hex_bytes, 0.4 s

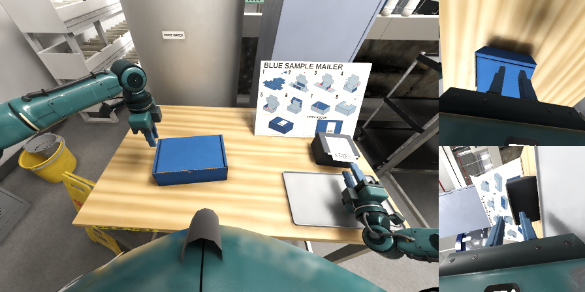R 416 459 319, 16 4 99, -2 100 -4, 31. L -212 394 398, 0 100 0, -9 0 100, 27. Base. Head -4 47. Camera 1335, 0 73 68, 100 0 0

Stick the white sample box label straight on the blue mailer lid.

8067EF92E800800800C66800800800800800800C00800800800800800
